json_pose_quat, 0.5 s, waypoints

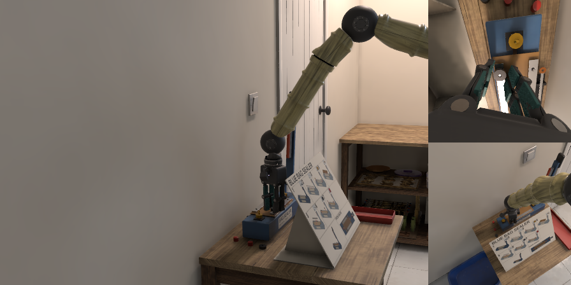R 741 -605 102, -1 0 -100, 40 -92 -1, 31. Base. Camera 1432 1053 691, -27 -94 -19, -96 28 -3
{"arm": {"position": [0.741, -0.605, 0.102], "rotation": [0.002, -0.979, -0.203, 0.003], "gripper": 0.031}, "base": [0.000, 0.000, 0.000]}

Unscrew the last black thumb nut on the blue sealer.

{"arm": {"rotation": [0.001, -0.999, -0.034, 0.000], "gripper": 0.016}}
